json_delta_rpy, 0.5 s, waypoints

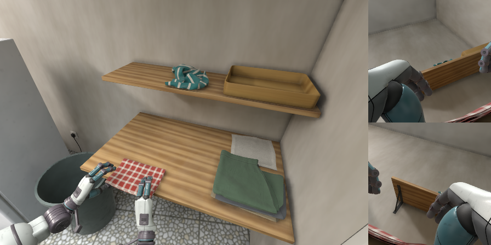R 636 -99 819, 91 34 -23, 21 8 97, 68, tips 21 14 153, 30 102 154, 6 102 155. L 638 93 821, 90 -36 -22, -20 8 -98, 68, tips 21 -13 153, 30 -102 154, 6 -102 154. Base. Camera 246 -393 1504, 78 26 -57, 33 -94 2

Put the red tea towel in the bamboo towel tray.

{"right": {"position": {"x": -0.2, "y": 0.1, "z": -2.3}, "rotation": {"roll": 0.0, "pitch": -0.1, "yaw": 0.0}, "grip": 0.45, "thumb": {"thumb_x": 1.0, "thumb_y": 12.2, "thumb_z": -1.0}, "index": {"index_x": -0.3, "index_y": -7.3, "index_z": 0.0}, "middle": {"middle_x": 0.0, "middle_y": -4.3, "middle_z": -1.0}}, "left": {"position": {"x": -1.4, "y": -0.1, "z": -3.9}, "rotation": {"roll": 0.0, "pitch": -0.1, "yaw": 0.0}, "grip": 0.45, "thumb": {"thumb_x": 1.1, "thumb_y": -12.6, "thumb_z": 0.0}, "index": {"index_x": 0.0, "index_y": 7.3, "index_z": 0.0}, "middle": {"middle_x": 0.0, "middle_y": 3.3, "middle_z": 0.0}}, "base": {"forward": -0.1, "left": 0.0, "turn_left": 0.0}}
